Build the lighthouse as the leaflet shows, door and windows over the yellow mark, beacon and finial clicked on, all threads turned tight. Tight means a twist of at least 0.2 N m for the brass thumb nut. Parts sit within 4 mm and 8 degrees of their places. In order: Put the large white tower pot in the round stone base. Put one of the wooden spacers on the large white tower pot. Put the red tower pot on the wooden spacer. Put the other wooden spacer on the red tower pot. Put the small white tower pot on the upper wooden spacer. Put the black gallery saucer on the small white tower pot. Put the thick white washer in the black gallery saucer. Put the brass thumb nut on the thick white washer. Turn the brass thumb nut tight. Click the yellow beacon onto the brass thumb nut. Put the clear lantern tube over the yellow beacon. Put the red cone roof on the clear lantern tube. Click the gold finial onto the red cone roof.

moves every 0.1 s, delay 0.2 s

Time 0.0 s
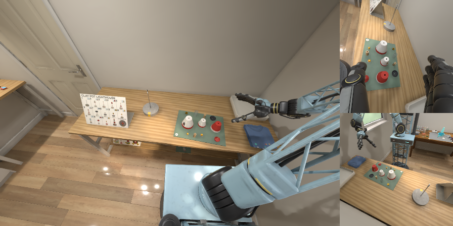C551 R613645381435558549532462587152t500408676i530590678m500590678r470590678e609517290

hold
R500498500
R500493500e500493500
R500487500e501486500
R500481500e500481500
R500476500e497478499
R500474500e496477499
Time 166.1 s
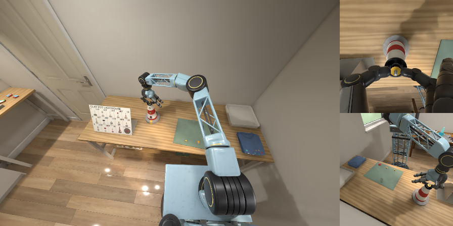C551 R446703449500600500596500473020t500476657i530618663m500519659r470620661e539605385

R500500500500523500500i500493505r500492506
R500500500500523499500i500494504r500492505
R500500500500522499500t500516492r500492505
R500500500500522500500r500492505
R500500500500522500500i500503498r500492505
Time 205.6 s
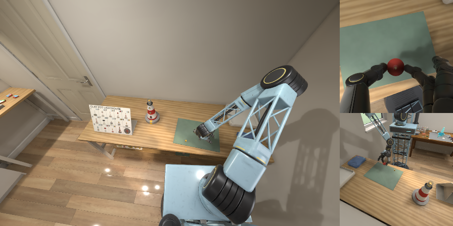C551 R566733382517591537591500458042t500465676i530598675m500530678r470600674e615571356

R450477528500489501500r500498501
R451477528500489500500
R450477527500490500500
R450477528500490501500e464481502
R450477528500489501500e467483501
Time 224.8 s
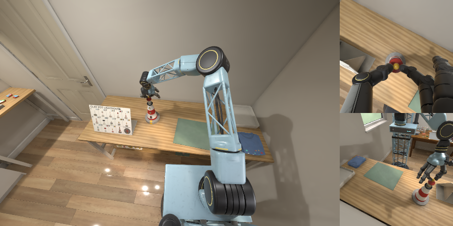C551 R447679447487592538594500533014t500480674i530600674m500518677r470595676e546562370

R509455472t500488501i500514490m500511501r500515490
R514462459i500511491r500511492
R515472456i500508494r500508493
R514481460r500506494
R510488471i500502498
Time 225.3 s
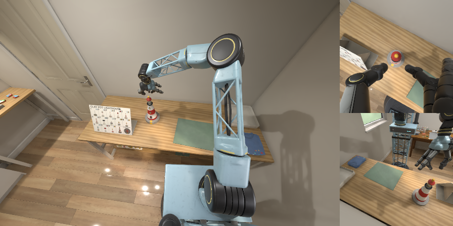C551 R452658434486591538594500534047t500464676i530621660m500534678r470620662e555543356

R506493481r500503497
R503497489i500502498
R502499495i500504496r500503497
Rr500503497
Rr500503497
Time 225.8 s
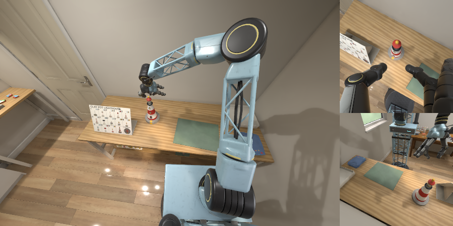C551 R456653422486591538594500534048t500463676i530622660m500535678r470618663e558536350

Rr500504496
R500500499i500503497
Rr500506495
Ri500503497
hold
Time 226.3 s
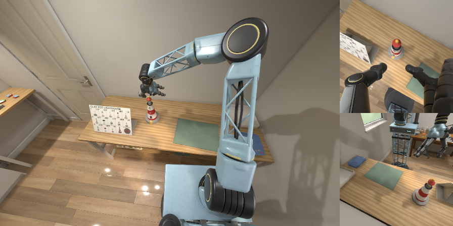C551 R456653422486592538594500534048t500463676i530621660m500535678r470616665e558536350

Rr500505496
Rr500505496
Ri500503497r500505496
Rr500504496
hold
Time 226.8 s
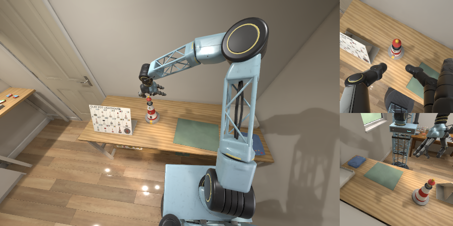C551 R456653422486592538594500534048t500463676i530621661m500535678r470622660e558536350

Ri500503497
hold
Ri500503497
Ri500503497
Ri500503497
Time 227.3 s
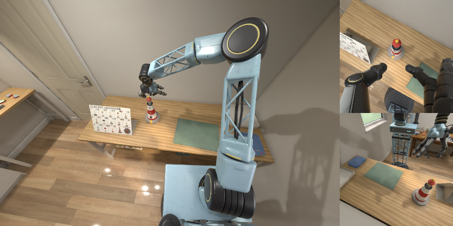C551 R456653422486592538594500534048t500463676i530619662m500535678r470624657e558536350

Ri500507494
hold
Ri500508493
Ri500503497
done
